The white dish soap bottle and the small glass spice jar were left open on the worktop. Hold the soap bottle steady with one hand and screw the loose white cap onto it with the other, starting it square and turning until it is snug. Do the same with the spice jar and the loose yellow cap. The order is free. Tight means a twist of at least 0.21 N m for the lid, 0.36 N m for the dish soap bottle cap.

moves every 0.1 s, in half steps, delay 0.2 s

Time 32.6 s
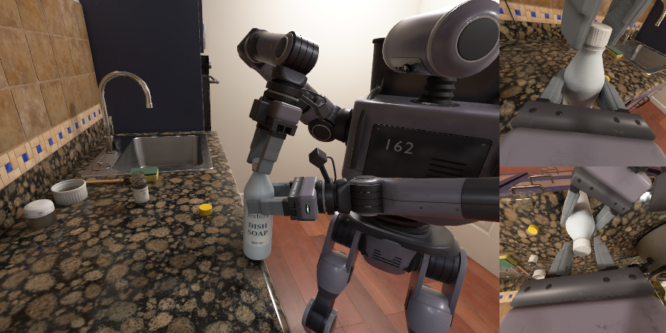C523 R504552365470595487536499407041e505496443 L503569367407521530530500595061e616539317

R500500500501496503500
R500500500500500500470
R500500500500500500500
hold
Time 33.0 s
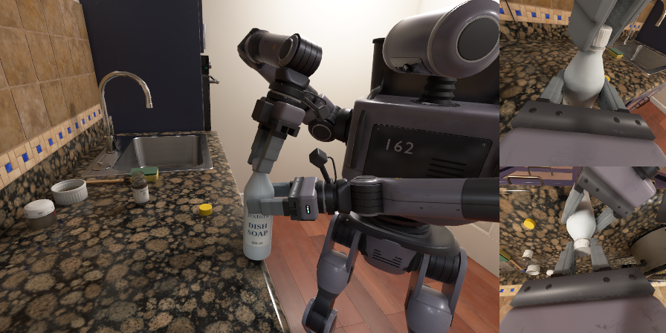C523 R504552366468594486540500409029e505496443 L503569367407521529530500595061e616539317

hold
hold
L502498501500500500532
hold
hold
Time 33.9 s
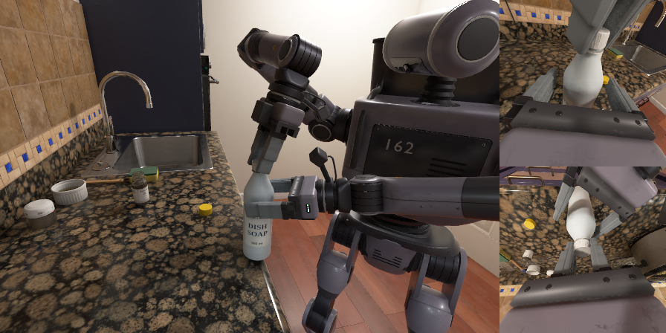C523 R504553366468594486541500409029e505496443 L503569367407521529530500595093e616538317

R481486506 L519496494
R459478511 L535490488
R432470515 L552486481501500503500
R411468514 L558496482
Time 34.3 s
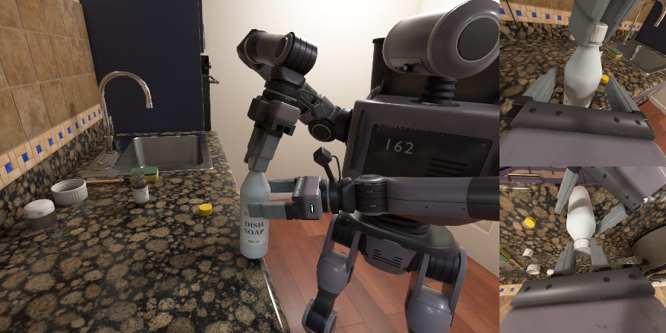C523 R500551367469594486541500409029e504497445 L507568366407521529530500595093e619537315

R397478505 L547524486
R391490495499498502500 L530550493
R387498489 L513564495
R385496488 L504560497
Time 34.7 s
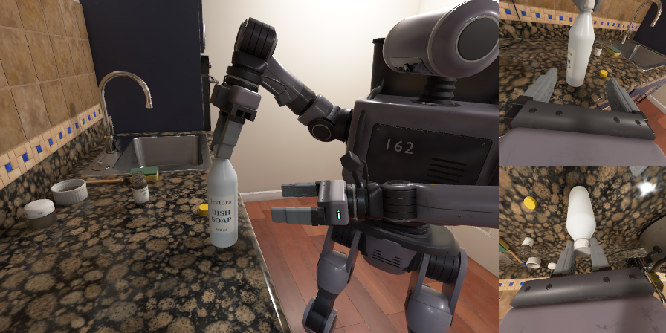C523 R479547368469594486541500409029e501502448 L517572363407520529530500595093e627542308

R388496487 L500544500
R390498488499498502500 L502526501
R388498487
R393498487 L500504500
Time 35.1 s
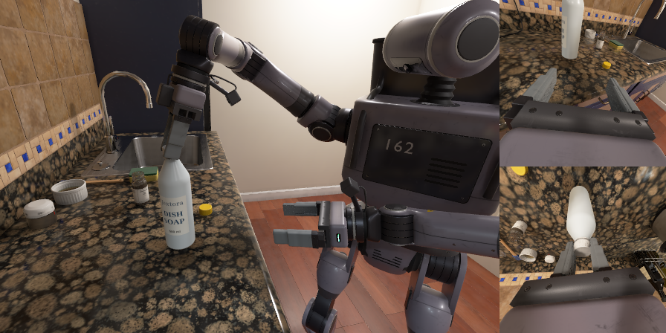C523 R455547366469594486542500409029e498505440 L517582363407520530530500595093e627552308

R403502488
R423510489497498501500
R453526492
R479538496
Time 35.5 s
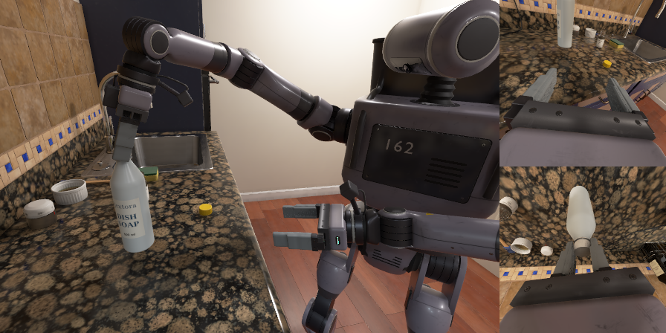C523 R434548365469594486542500409029e496510427 L517582363407520529530500595093e627552308

R495536497
R501524498
R503510499
hold
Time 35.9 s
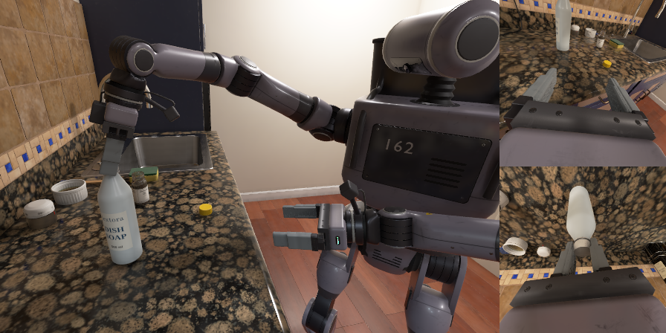C523 R431556364469594485543500410029e495513427 L517582363407520529530500595093e627552308

hold
R500504500501500498531
hold
hold
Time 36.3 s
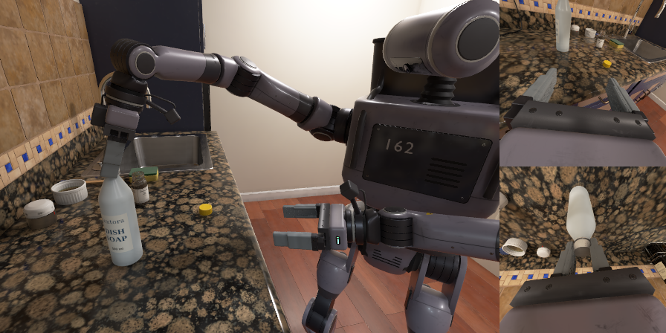C523 R431556364469594485543500410029e495513427 L517582363407520529530500595093e627552308

hold
hold
hold
L500498500
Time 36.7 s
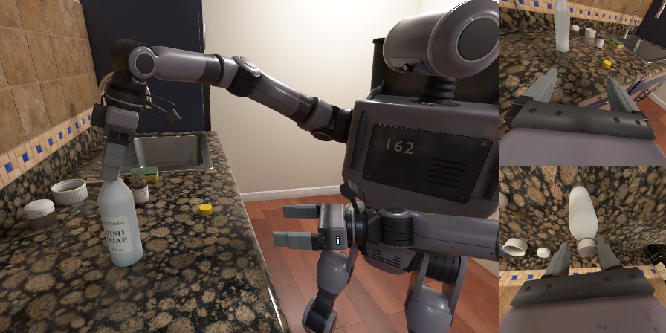C523 R431556364469594486543500410060e495514427 L517582363407520529530500595093e627552308

R506486501
R509472504
R509458527
R505454554500496500500
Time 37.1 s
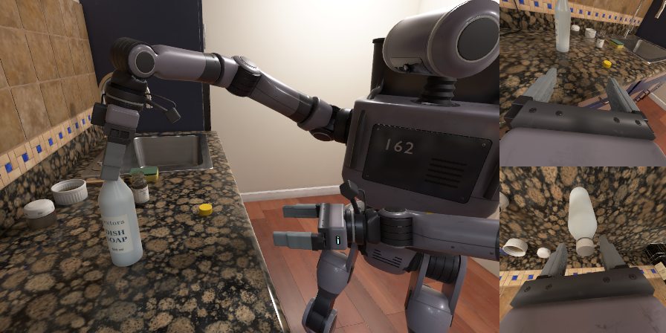C523 R432553365469594485543500410060e495512427 L517582363407520529530500595093e627552308

R492468583501494498500
R478488603503492495500
R471512613503490495500
R470530615503490495500
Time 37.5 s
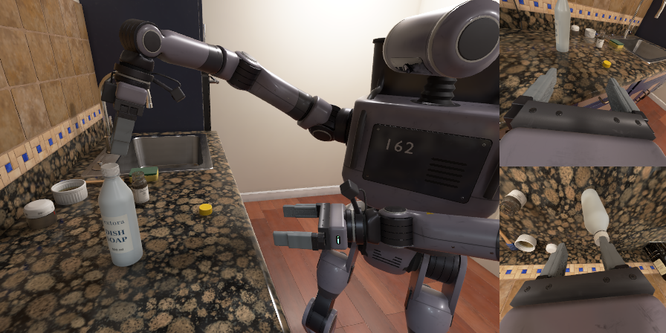C523 R431547381471595485546500411060e494511440 L518582363407520529530500595093e627552308

R473546607504490496500
R475560599504490496500
R478572594504490497500
R478578590502490496500
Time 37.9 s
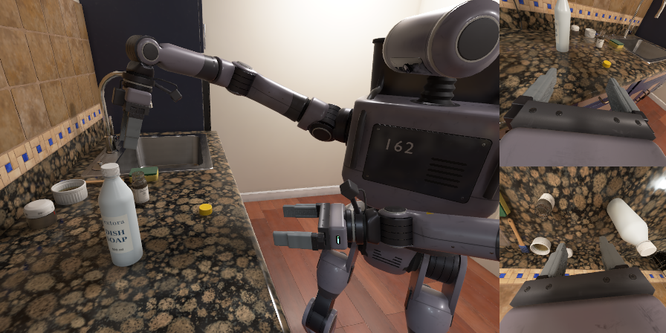C523 R425556404476596485553500415060e493519457 L517582363407520530530500595093e627552308

R481574578502492496500
R483564565504494497500
R488546546504494497500
R492528530
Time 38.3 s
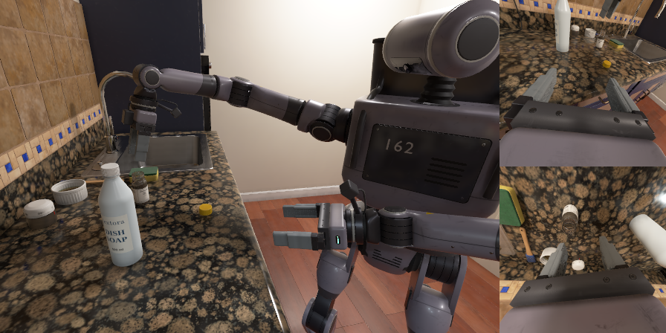C523 R421572420479597485558500419060e493530467 L517582363407520529530500595093e627552308

R497514514
hold
hold
hold
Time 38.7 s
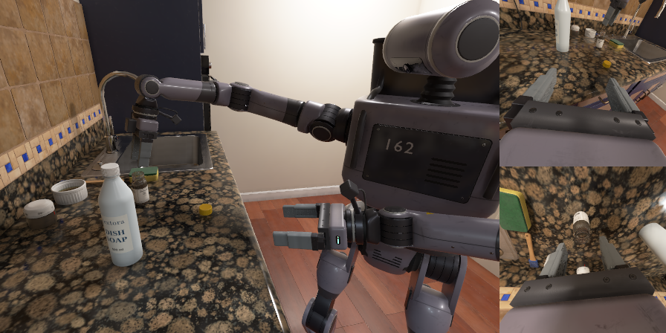C523 R420576425480597486560500420060e493532469 L517582363407520529530500595093e627552308

hold
R498508499
R496520498
R495532497
R493538496498498499500
R493536496
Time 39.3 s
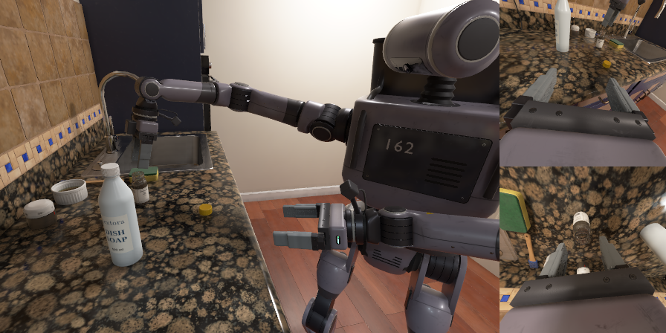C523 R420578424480597486560500420060e492533468 L517582363407520529530500595093e627552308

R493532496
R496524496
R497516496
R498508499
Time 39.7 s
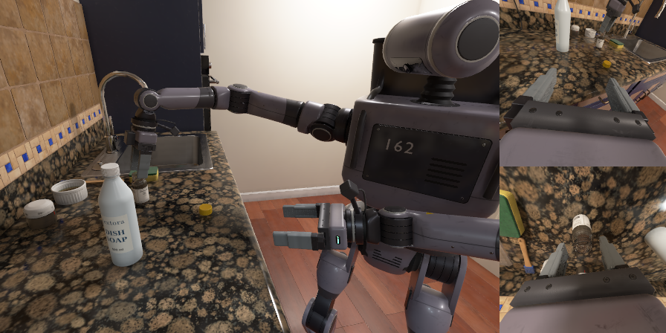C523 R418586424481597485560500420060e492534467 L517582363407520529530500595093e627552308

hold
hold
R500500500500500500460
R500500500500500500460
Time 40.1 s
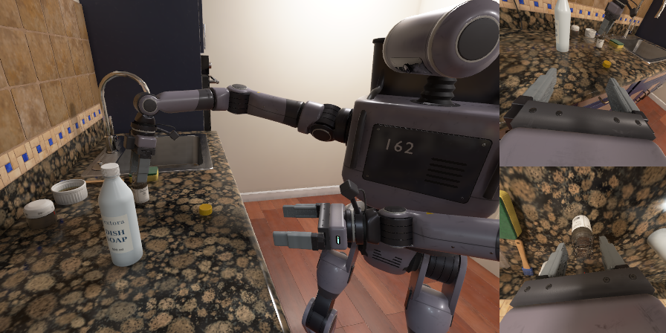C523 R418587423481597485560500420060e492534467 L517582363407520529530500595093e627552308

R500500500500500500460
hold
R500500500500500500460
R500500500500500500490
R500500500500500500490
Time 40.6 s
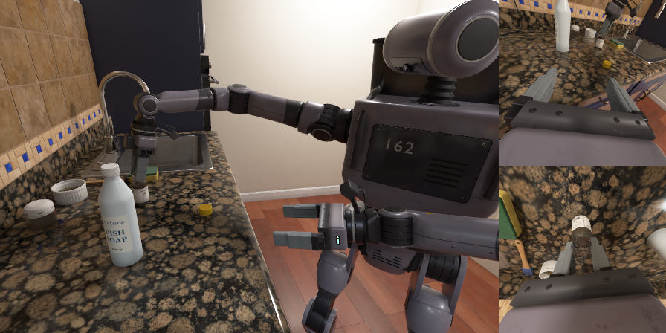C523 R418587423480597485560500420032e492534467 L517582363407520529530500595093e627552308

R500500500500500500490
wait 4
R500482500
R504464497
R521448484
R544450470e506506519
R565466459
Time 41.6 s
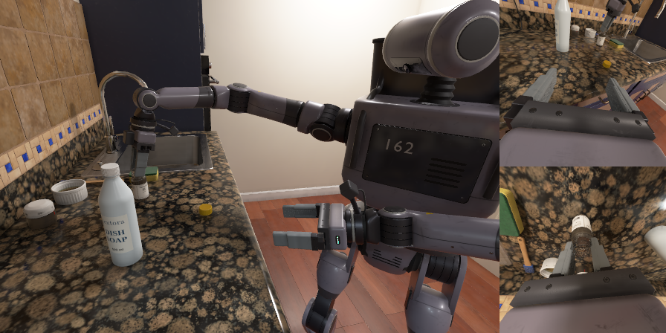C523 R420581422481597485560500420032e492532468 L517582363407520529530500595093e627552308

R578486451
R583494445
R586496444
R586496444501500498500
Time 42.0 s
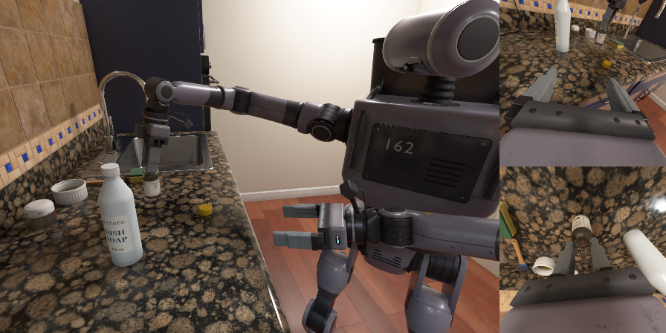C523 R435577412480597485560500420032e494536473 L517582363407520529530500595093e627552308

R585498446
R585498446
R586496444
R584496443
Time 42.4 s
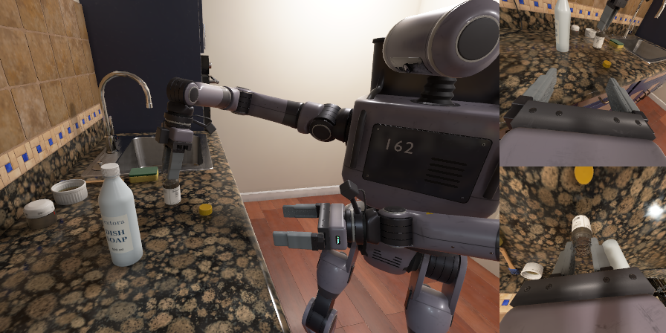C523 R453576400480597485560500420032e494535472 L517582363407520529530500595093e627552308

R585498446e495468473
R585498446e496462467
R586496444e497456461
R584496443500500500500e499450453
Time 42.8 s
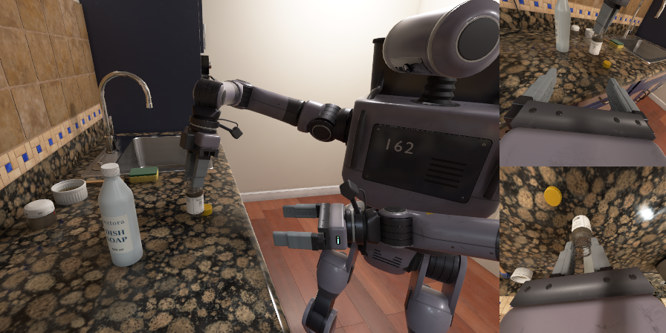C523 R471575388480597485560500420032e493528467 L517582363407520529530500595093e627552308

R584496443e501448445
R583496445e505448440
R583496445e508450435
R579496448501500498500
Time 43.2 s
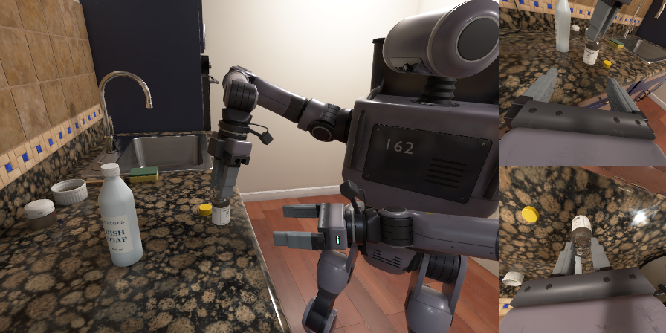C523 R488574376479597485560501420032e493517456 L517582363407520529530500595093e627552308

R573496452
R554498464
R533498478498500499500
R516498490
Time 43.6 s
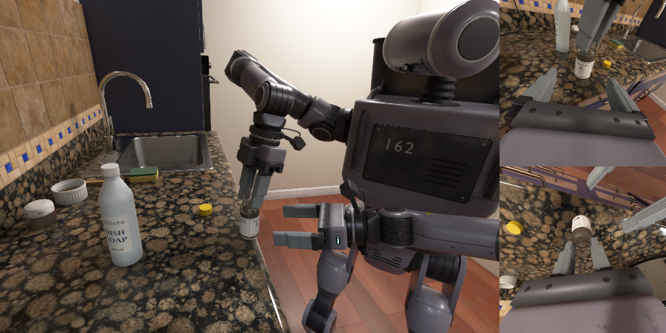C523 R503574366480597486560501420032e496508443 L517582363407520529530500595093e627552308

hold
hold
hold
hold
